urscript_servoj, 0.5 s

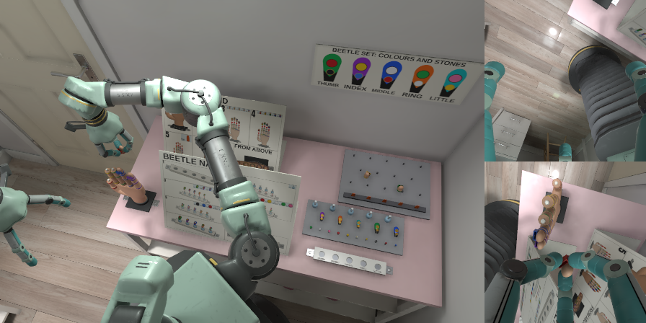R joints 105 28 -91 80 -120 123 -97, 560 -167 290, -1 0 -100, 29 -96 0, 12, tips 0 -13 147, 11 7 145, -14 8 147. L joints 121 26 -89 96 -105 126 -61, 441 100 398, 0 0 -100, 0 -100 0, 142, tips 0 82 147, 71 -41 147, -71 -41 147. Torso joints 369. Base. Camera -131 -108 1149, 41 -28 -87, -68 -73 -8
servoj([1.8366, 0.4953, -1.5843, 1.3892, -2.1027, 2.1448, -1.7002]) # right
rq_move(234) # right
set_thumb([0.000, -0.013, 0.147]) # right
set_index([0.011, 0.007, 0.145]) # right
set_middle([-0.014, 0.008, 0.147]) # right
servoj([2.1131, 0.4568, -1.5570, 1.6818, -1.8285, 2.1932, -1.0648]) # left
rq_move(0) # left
set_thumb([0.000, 0.082, 0.147]) # left
set_index([0.071, -0.041, 0.147]) # left
set_middle([-0.071, -0.041, 0.147]) # left
set_torso([0.369])
set_base([0.000, 0.000, 0.0000])

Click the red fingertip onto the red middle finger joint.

servoj([1.6962, 0.2321, -1.6337, 1.0724, -2.0847, 1.9359, -2.3418]) # right
rq_move(255) # right
set_thumb([-0.001, -0.004, 0.142]) # right
set_index([0.003, 0.002, 0.141]) # right
set_middle([-0.003, -0.002, 0.140]) # right
servoj([2.1128, 0.4570, -1.5550, 1.6849, -1.8279, 2.1928, -1.0609]) # left
set_base([0.000, 0.000, -0.0002])
